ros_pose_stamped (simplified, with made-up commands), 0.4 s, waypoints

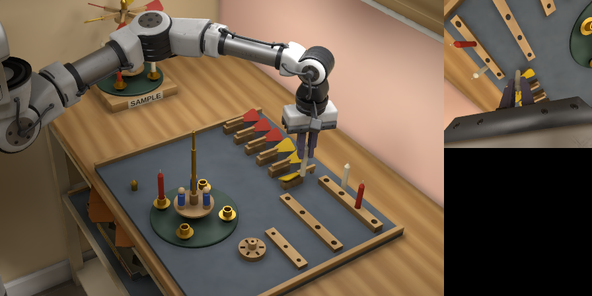R 824 -226 130, 1 0 -100, -94 33 -1, 12. Base. Camera 69 -1061 973, 43 67 -60, 85 -52 2
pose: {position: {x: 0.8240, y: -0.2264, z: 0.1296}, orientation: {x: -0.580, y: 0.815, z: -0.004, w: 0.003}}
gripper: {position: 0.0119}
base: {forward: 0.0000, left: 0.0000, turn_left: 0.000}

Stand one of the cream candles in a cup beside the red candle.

pose: {position: {x: 0.6786, y: -0.1532, z: 0.1498}, orientation: {x: -0.602, y: 0.799, z: -0.001, w: -0.003}}
gripper: {position: 0.0000}
base: {forward: -0.0002, left: 0.0000, turn_left: 0.000}
